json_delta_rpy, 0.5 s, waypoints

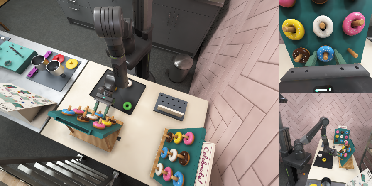R 574 222 100, 91 25 -34, 26 -96 0, 55. Base. Camera 597 552 888, -32 -26 -91, -60 80 -1

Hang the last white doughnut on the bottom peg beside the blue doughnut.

{"arm": {"position": {"x": 4.6, "y": 1.9, "z": -1.4}, "rotation": {"roll": 0.1, "pitch": 0.0, "yaw": 0.0}, "grip": 0.63}}
